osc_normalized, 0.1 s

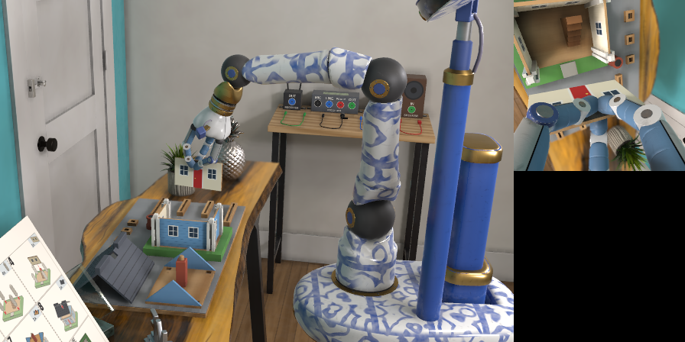R 475 -69 202, 39 -10 -92, 64 -69 35, 1, tips 0 -8 145, 6 2 146, -10 5 146. Base. Camera 316 1500 753, 1 -94 -34, -100 -2 3

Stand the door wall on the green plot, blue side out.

[0.007, 0.024, -0.036, -0.005, 0.009, 0.040, 1.00, 0.000, 0.000, 0.000, 0.000, 0.000, 0.000, 0.000, 0.000, 0.000, 0.000, 0.000, 0.000]
